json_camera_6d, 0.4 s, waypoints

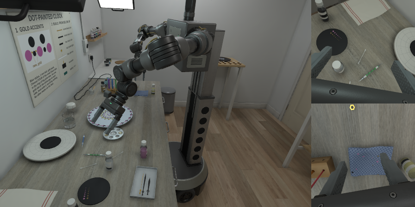R -146 -217 1649, -5 89 46, 99 -3 16, 61. L -245 98 814, -54 83 -12, -69 -36 63, 110. Base. Camera 1436, 5 -89 -46
{"right": {"position": [-0.146, -0.217, 1.649], "rotation": [-0.160, -0.460, 0.874, 0.986, -0.030, 0.165], "gripper": 0.061}, "left": {"position": [-0.245, 0.098, 0.814], "rotation": [-0.481, -0.426, -0.766, -0.687, -0.359, 0.632], "gripper": 0.110}, "base": [0.000, 0.000, 0.000]}

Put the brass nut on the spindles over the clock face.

{"right": {"position": [-0.142, -0.237, 1.748], "rotation": [-0.065, -0.460, 0.885, 0.997, 0.013, 0.080], "gripper": 0.051}, "left": {"position": [-0.245, 0.099, 0.814], "rotation": [-0.480, -0.425, -0.767, -0.688, -0.361, 0.630], "gripper": 0.110}, "base": [0.000, 0.000, 0.000]}
